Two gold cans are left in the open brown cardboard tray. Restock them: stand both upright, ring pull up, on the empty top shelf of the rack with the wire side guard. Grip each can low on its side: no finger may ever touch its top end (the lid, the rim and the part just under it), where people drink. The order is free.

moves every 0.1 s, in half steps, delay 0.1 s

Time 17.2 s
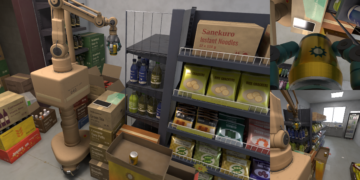C526 R457586625500600499575500434058t500461619i534520619m466520619e354501620

R537416563502534501500i481486489m519486489
R547420558502534501500i481486489m519486489
R555426552501536498500i481486489m519486489
R566438541501536498500i481486489m519486489
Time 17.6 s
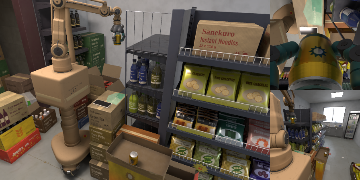C526 R465568638499600500556500417058t500461619i534520619m466520619e358501622

R576452530501536498500i481486489m519486489
R593472515500536500500i481486489m519485489
R603490499500534500500i481486489m519485489
R602506489501528498500i481486489m519485489
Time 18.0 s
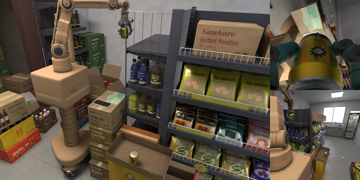C526 R481557646499600499531500405058t500461619i534520619m466520619e375505625

R595512484501524498500i482486489m519485489
R582514481501518498500i482486489m518485489
R569518481501512498500i482486490m518485489
R556520482501508498500i482486490m518485489
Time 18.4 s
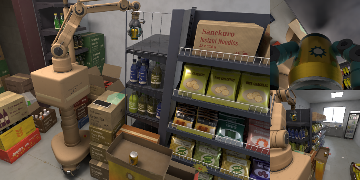C526 R502559643499600500512500401058t500461619i534520619m466520619e395516627

R542518484i482486490m518485489
R526510488498502499500i482486490m518485489
R508502495i482486490m518485489
Ri482486490m518485489
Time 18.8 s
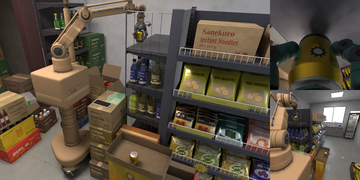C526 R512563640499600500508500400058t500461619i534520619m466520619e405523627

Ri482486490m518485489
Ri482486490m518485489
Ri482486490m518485489
Ri482486490m518485489
